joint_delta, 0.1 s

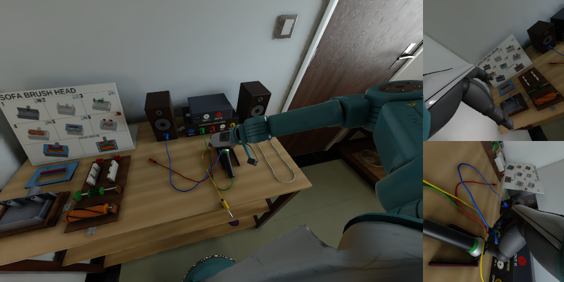R joints 98 62 -112 125 34 -42 23, 499 -220 81, 38 -25 -89, 54 84 -1, 3, tips 18 33 107, 19 58 109, 7 45 63. L joints 102 73 -39 114 88 -109 36, 418 379 418, 0 0 -100, -100 0 0, 96, tips 15 12 123, 21 -106 124, 4 -106 125. Torso joints 257. Base. Head -23 47. Camera 162 -31 531, 63 -27 -73, -39 -92 0

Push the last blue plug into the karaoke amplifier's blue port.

R528403473392586593415497t501510495i502489494m500500500 L500500500499500500500500 B500500500 E501500
